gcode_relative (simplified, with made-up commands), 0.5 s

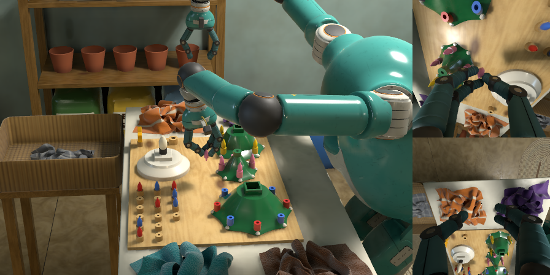R 462 -443 964, 0 0 -100, -100 -1 0, 47, tips 0 -32 145, 12 32 147, -12 31 147. L 487 15 864, -16 -15 -98, 97 15 -18, 0, tips 0 9 144, 12 -12 147, -12 -2 144. Base. Camera 631 1543 1714, -9 -88 -47, -100 9 1

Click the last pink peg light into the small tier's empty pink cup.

T1 G91 G1 X0.0 Y0.0 Z0.0 A0.0 B0.0 C0.0 S46.8
T2 G91 G1 X-73.8 Y-71.6 Z-4.1 A0.8 B2.3 C2.1 S0.0
